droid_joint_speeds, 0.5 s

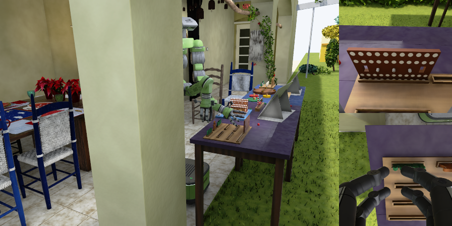R joints 38 -19 83 50 118 151 -10, 405 -448 926, 0 0 -100, 0 100 0, 16, tips 18 -16 146, 18 16 147, -18 16 147, -18 -16 146. L joints -56 20 32 32 94 65 -24, 599 -230 883, 93 -1 -37, -2 -100 -1, 126, tips 18 99 127, 18 -101 130, -18 -101 130, -18 101 130. Torso joints 701. Base. Camera 972 -2005 1447, -46 84 -27, 88 47 -4

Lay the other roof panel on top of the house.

[0.00, 0.00, 0.00, 0.00, 0.00, 0.00, 0.00, 0.87, 0.000, 0.000, 0.000, 0.000, 0.000, 0.000, 0.000, 0.000, 0.000, 0.000, 0.000, 0.000, 0.00, 0.00, 0.00, 0.00, 0.00, -0.01, 0.00, 0.00, 0.000, 0.000, 0.000, 0.000, 0.000, 0.000, 0.000, 0.000, 0.000, 0.000, 0.000, 0.000, 0.000, 0.000, 0.000, 0.000]
